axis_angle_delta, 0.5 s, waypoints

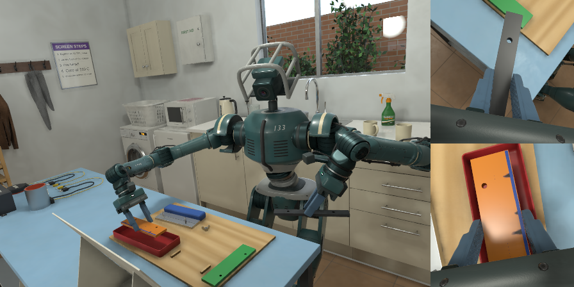R 549 -309 78, 4 51 -86, 100 -8 0, 52. L 436 263 187, 17 -51 -84, -95 -33 0, 23. Base. Camera 1191 504 599, -79 -56 -25, -55 83 -11

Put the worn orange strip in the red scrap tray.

right position: 0.0 0.1 -4.4; gripper: 3.9
left position: 0.0 0.0 0.0; gripper: 1.0
base: 0.0 0.0 0.0
